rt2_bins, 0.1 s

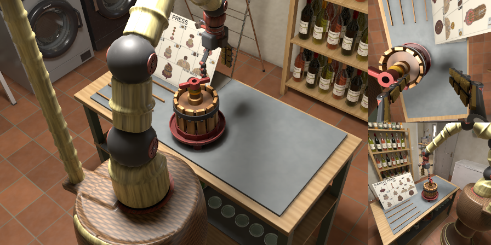R 635 70 265, -2 0 -100, 96 -27 -2, 110. Base. Camera -533 -540 1315, 59 39 -71, 49 -87 -7

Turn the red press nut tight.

0 108 131 128 128 126 141 43 128 128 128
